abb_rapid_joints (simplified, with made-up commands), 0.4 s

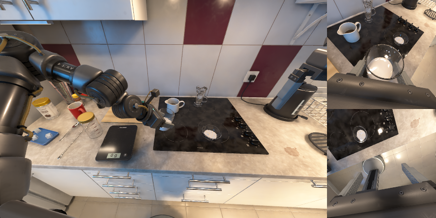R joints 161 31 -130 110 -78 55 153, 408 -289 350, 0 0 -100, 0 -100 0, 110. L joints 117 33 -110 136 -43 -27 -41, 488 71 159, 52 -52 -68, -74 -67 -5, 71. Torso joints 712. Base. Head 11 39. Camera 134 15 514, 76 15 -63, 19 -98 0
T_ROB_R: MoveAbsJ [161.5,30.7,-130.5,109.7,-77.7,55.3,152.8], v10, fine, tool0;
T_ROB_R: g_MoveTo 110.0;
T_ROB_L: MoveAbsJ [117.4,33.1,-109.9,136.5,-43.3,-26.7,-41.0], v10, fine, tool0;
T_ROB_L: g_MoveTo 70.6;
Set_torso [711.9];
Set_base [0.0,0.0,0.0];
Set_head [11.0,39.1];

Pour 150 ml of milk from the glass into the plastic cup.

T_ROB_R: MoveAbsJ [161.7,30.8,-130.5,109.7,-77.9,55.5,152.5], v10, fine, tool0;
T_ROB_L: MoveAbsJ [92.0,33.9,-107.5,126.1,-20.9,-37.6,-73.9], v300, fine, tool0;
T_ROB_L: g_MoveTo 58.4;
Set_torso [710.6];
